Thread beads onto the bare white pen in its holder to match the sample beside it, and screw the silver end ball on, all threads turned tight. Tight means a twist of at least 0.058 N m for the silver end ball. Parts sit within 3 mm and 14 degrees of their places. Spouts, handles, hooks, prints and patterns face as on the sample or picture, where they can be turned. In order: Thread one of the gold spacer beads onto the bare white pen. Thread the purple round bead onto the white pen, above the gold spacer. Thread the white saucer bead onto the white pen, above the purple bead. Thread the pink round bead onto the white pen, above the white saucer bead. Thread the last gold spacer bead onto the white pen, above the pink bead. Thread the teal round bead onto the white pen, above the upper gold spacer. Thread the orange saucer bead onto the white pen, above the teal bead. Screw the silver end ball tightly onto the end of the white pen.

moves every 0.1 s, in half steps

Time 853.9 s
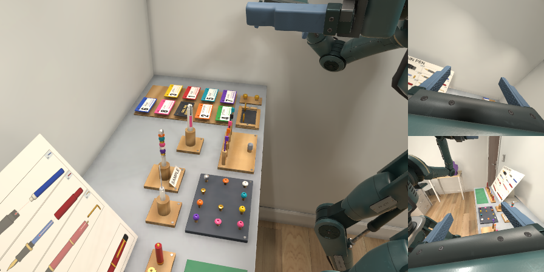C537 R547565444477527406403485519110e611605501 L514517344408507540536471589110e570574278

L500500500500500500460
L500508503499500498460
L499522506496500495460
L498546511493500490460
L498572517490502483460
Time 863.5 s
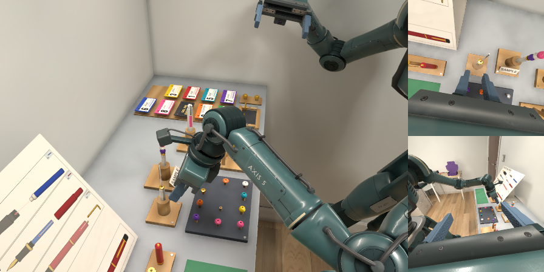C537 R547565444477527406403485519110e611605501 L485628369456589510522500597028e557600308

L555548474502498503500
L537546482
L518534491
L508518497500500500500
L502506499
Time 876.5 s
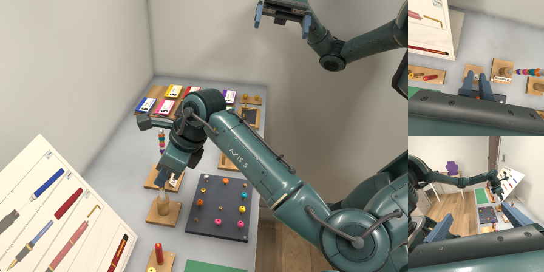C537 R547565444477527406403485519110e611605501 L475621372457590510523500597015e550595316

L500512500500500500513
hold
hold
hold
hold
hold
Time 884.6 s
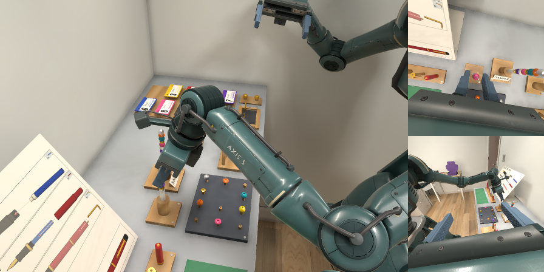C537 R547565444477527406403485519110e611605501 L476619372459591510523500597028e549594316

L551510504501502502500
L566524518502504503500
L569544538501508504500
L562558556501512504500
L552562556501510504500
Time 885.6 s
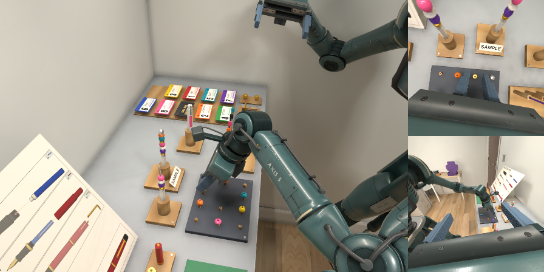C537 R547565444477527406403485519110e611605501 L498638386455588515532500595028e559606313

hold
L500510500
L499518498
L500524500
L499522498
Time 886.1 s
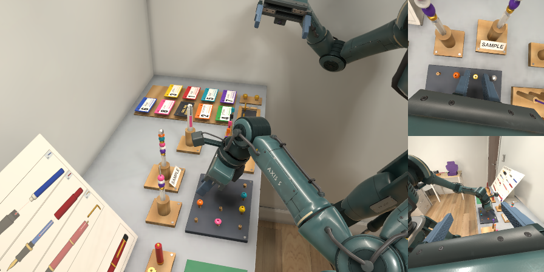C537 R547565444477527406403485519110e611605501 L498642386456588515532500595028e560607313

L500520500
L500514500
hold
L500502500
L500502500500500500472
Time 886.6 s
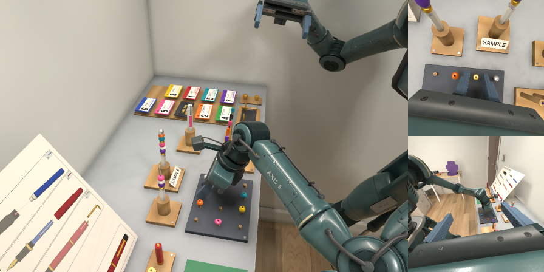C537 R547565444477527406403485519110e611605501 L498644386455588515532500595027e560608313

hold
hold
hold
hold
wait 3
L500492500
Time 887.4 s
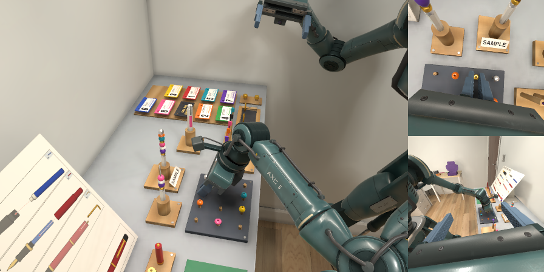C537 R547565444477527406403485519110e611605501 L498644386455588515532500595011e560608313

L500482500
L498464497
L495448494e492488499
L485432484500498500500
L477424472500494500500
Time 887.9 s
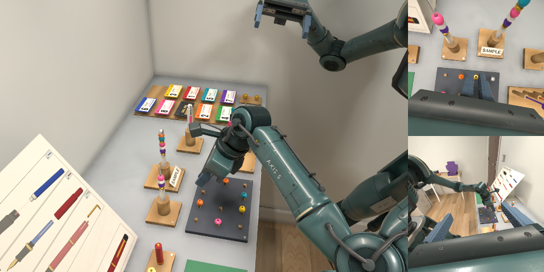C537 R547565444477527406403485519110e611605501 L496632383455588514531500595011e558605313

L466420461500492500500
L462422456500492500500
L459426456500492500500
L454432459500492500500
L451448472500494500500
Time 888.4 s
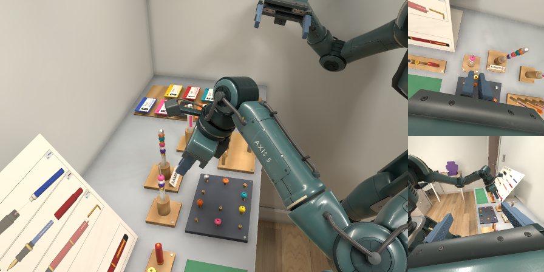C537 R547565444477527406403485519110e611605501 L486612372454588512524500597011e552595310

L451466484
L459484496
L471494502
L487500502
L496500501
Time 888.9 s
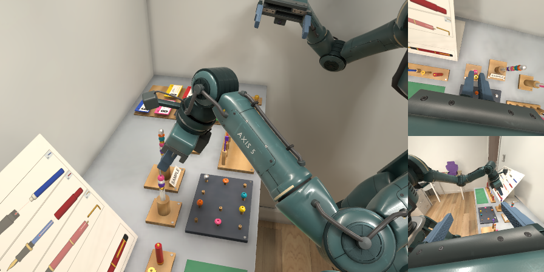C537 R547565444477527406403485519110e611605501 L478609371454588511523500597011e549591313

hold
hold
L492502503
L484502505
L485502504
L493502500
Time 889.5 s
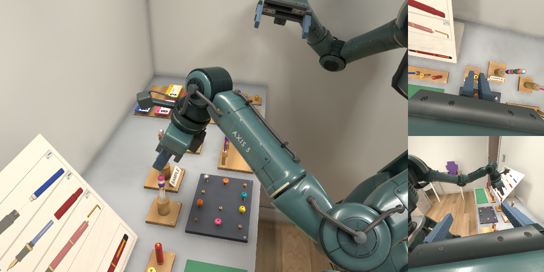C537 R547565444477527406403485519110e611605501 L476609372454588511523500597011e548591315

L497506500
L500512500
L500520500
L500524500
L499526498
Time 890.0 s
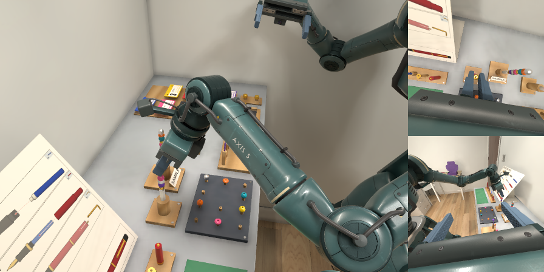C537 R547565444477527406403485519110e611605501 L475613372454588511523500597011e549592315

L500526500
L500520500
L500510500500498500517
hold
L500502500500500500500
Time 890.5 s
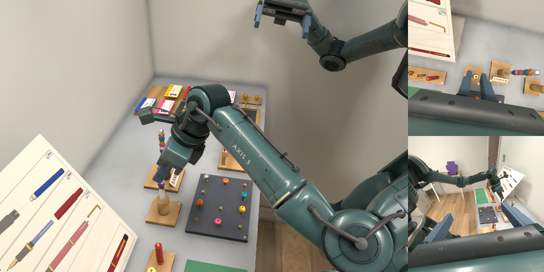C537 R547565444477527406403485519110e611605501 L475617372454588511522500597024e550594314

hold
L500500500
hold
hold
L512498499
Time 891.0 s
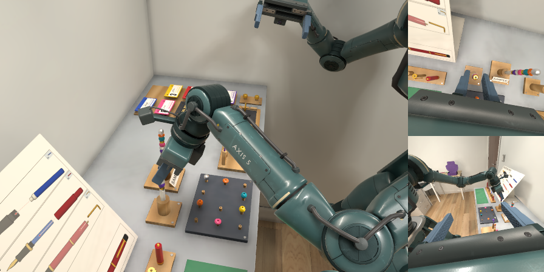C537 R547565444477527406403485519110e611605501 L475617372454588511523500597028e550594314

L526498495e510510487
L551502494500502500500e522520476
L570508497499504498500
L585522506500506497500
L592538519499506496500
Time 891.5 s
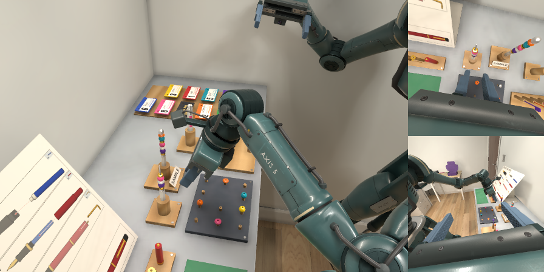C537 R547565444477527406403485519110e611605501 L492620372455588512526499597028e555598308

L592546526499508496500
L590544527499510496500
L588542524499510496500
L584544522498508494500
L572542519
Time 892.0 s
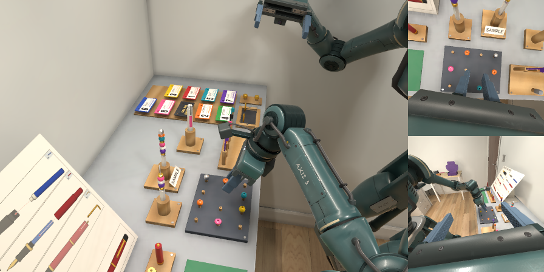C537 R547565444477527406403485519110e611605501 L515632379460590514533500594028e563605304

L556540515499504498500
L540532510500502500500
L524524505
L511514502
hold
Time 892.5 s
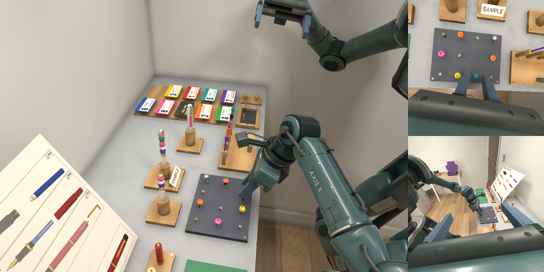C537 R547565444477527406403485519110e611605501 L523638381460590515534500594028e567608303

hold
L500508500
L500516500e508508501
L502520499e510510500
L502518499e509508498
L500516500
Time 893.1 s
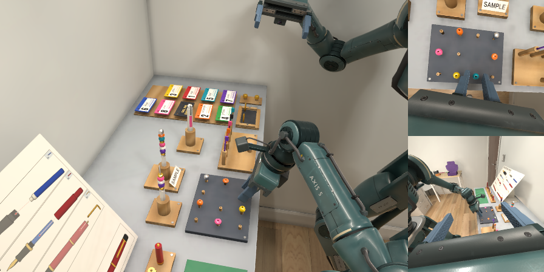C537 R547565444477527406403485519110e611605501 L523642381460590515534500594028e569610303

L500512500
L500506500
L500502500
hold
L500500500500500500472
